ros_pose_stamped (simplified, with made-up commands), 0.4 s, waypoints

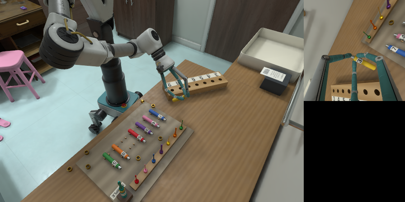R 591 -211 126, 70 -16 -70, -68 14 -72, 18, tips 0 -17 200, 13 7 201, -13 7 201. Base. Camera 724 -790 724, -31 60 -74, 89 45 -1
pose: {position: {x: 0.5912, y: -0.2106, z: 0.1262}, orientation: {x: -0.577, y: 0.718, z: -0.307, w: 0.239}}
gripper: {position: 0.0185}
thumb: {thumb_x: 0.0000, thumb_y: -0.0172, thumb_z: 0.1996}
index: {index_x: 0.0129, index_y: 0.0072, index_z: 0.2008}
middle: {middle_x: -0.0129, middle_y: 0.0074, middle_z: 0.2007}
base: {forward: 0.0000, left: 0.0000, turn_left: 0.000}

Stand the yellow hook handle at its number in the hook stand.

pose: {position: {x: 0.6550, y: -0.0405, z: 0.1545}, orientation: {x: -0.507, y: 0.635, z: -0.458, w: 0.361}}
gripper: {position: 0.0040}
thumb: {thumb_x: 0.0000, thumb_y: -0.0134, thumb_z: 0.1986}
index: {index_x: 0.0010, index_y: 0.0031, index_z: 0.1968}
middle: {middle_x: -0.0013, middle_y: 0.0040, middle_z: 0.1969}
base: {forward: -0.0001, left: 0.0000, turn_left: 0.000}
